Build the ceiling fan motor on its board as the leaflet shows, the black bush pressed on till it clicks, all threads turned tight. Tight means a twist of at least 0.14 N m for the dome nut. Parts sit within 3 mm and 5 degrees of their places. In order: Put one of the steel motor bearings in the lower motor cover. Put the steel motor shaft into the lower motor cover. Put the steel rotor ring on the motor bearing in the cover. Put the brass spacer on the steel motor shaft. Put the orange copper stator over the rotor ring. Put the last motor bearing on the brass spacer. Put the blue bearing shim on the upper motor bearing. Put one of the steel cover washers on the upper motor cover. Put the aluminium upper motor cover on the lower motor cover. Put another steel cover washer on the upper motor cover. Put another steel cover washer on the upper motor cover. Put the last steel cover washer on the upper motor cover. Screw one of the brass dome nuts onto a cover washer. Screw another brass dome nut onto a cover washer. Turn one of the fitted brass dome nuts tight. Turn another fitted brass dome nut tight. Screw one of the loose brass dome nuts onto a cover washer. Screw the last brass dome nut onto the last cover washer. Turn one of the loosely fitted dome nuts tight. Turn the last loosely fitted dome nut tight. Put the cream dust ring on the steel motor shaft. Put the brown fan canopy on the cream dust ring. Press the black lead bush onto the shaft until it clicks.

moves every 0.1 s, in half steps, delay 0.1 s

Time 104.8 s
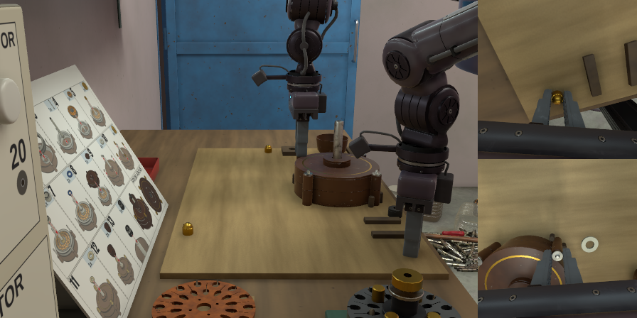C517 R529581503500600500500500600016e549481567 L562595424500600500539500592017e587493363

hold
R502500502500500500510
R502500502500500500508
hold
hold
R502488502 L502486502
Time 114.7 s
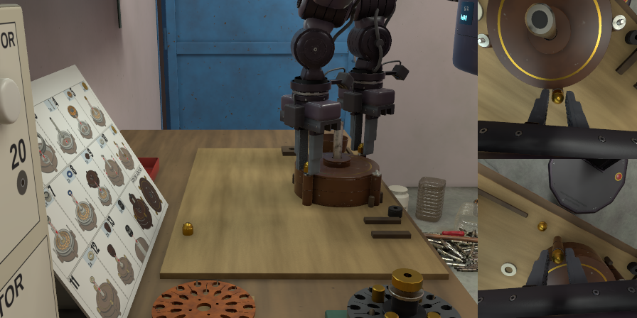C517 R560580503500600500567500425024e550481569 L529580472500600501567500425024e551465416

R504500498500400500500 L504498500500400500500
R502500500500398502500e502480490 L502500500500400500500
R500498500500398502500 L502500500500400500500
R502498500500400500500 L502498500500398500500
R502498500500400500500e502480492 L502498500500398500500
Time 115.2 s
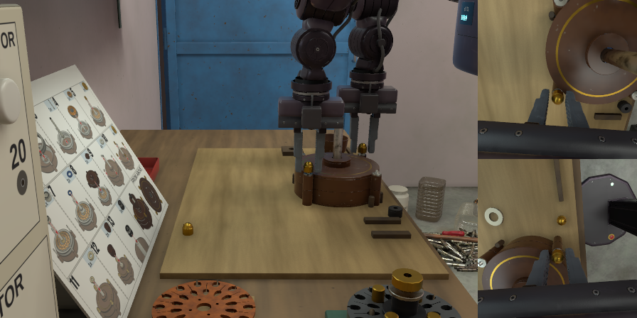C517 R560580503500600500600500504024e550477567 L529580472500600501600500503024e550472411

R502500500500398500500 L502500500500400500500
R502500500500398500500 L502498500500398500500e496522496
R502498500500400500500 L502498500498398500500
R502498500500400500500e504478490 L502500500498400502500
R502500500500398500500 L502500500500400502500
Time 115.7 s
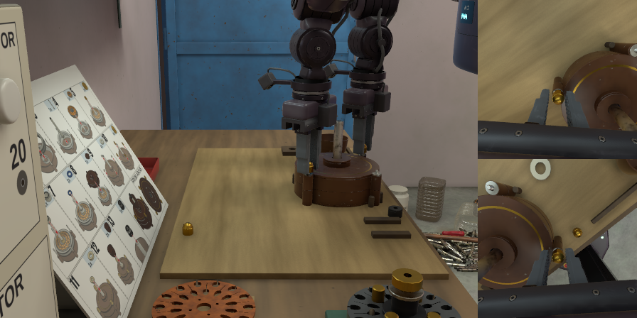C517 R560580503500600500545500589024e551470564 L529580472500600500545500589024e549480408

R502498500500398500500 L502498500500398500500
R502498500500400500500e506478490 L502498500500398500500e498502504
R502500500500400500500 L502500500500400500500e500492502
R504498500500398500500 L504498500500400500500
R502498500498398500500 L504498500500398500500e498504506
